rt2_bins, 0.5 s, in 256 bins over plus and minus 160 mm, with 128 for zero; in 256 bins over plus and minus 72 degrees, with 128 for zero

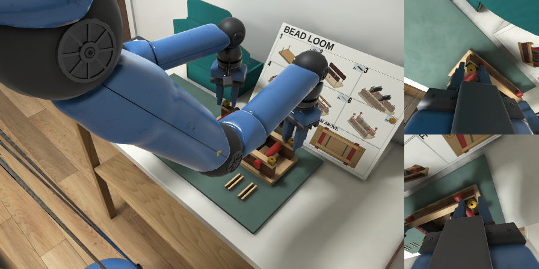R 606 -204 96, 0 -1 -100, -27 -96 1, 30. L 610 31 97, 1 1 -100, 48 -88 0, 33. Base. Camera -16 -481 734, 51 51 -69, 70 -72 -1

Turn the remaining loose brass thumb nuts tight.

0 128 128 128 128 128 128 254 128 128 127 128 128 129 255 128 128 128
